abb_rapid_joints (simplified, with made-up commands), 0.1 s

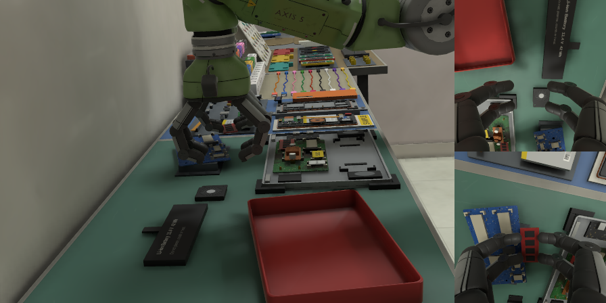R joints -20 10 50 40 136 125 -36, 551 -31 41, -1 -1 -100, -98 -20 1, 22, tips 18 -19 130, 18 19 130, -18 19 130, -18 -19 130. L joints 9 -2 55 58 123 144 -66, 527 267 77, 0 0 -100, 100 -1 0, 48, tips 18 32 132, 18 -32 131, -18 -32 131, -18 32 131. Torso joints 708. Base. Camera 419 1044 324, 12 -95 -29, -99 -10 -8
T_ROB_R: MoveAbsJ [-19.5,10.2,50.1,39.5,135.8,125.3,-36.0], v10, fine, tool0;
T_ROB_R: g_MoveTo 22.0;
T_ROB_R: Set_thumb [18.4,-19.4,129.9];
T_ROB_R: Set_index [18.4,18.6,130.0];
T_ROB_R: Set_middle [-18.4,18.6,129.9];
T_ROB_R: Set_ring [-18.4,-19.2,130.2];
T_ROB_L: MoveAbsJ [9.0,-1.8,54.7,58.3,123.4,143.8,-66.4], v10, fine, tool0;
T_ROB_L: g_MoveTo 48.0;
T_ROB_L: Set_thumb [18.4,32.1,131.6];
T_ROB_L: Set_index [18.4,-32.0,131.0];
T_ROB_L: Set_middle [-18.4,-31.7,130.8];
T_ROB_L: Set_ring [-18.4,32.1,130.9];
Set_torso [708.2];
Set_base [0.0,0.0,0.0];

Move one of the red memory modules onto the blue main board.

T_ROB_R: MoveAbsJ [-17.4,18.7,43.6,35.2,138.8,120.2,-37.3], v400, fine, tool0;
T_ROB_R: g_MoveTo 7.2;
T_ROB_R: Set_thumb [18.4,-15.9,128.3];
T_ROB_R: Set_index [18.4,12.4,127.4];
T_ROB_R: Set_middle [-18.4,12.4,127.3];
T_ROB_R: Set_ring [-18.4,-11.6,126.8];
T_ROB_L: MoveAbsJ [9.0,-1.9,54.8,58.3,123.4,143.9,-66.5], v10, fine, tool0;
T_ROB_L: g_MoveTo 48.2;
T_ROB_L: Set_thumb [18.4,31.6,131.1];
T_ROB_L: Set_index [18.4,-32.2,131.0];
T_ROB_L: Set_middle [-18.4,-31.9,130.9];
T_ROB_L: Set_ring [-18.4,31.9,131.0];
Set_base [0.1,-0.1,0.0];
